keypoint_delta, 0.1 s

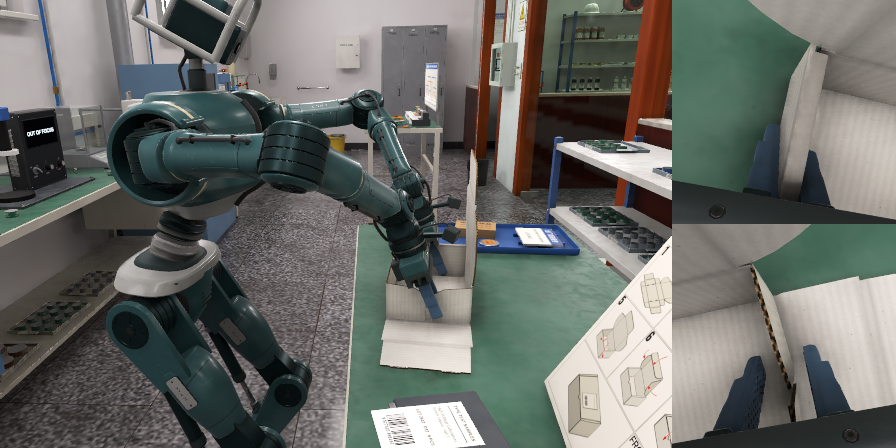R 181 441 881, 39 92 -7, -18 0 -98, 34. L 238 456 1111, 39 92 -8, -20 0 -98, 9. Base. Camera 478, -1 30 96, 100 2 0

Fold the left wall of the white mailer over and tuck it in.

R505444494479509506479509506 L498507500508498509504498491 B500500500
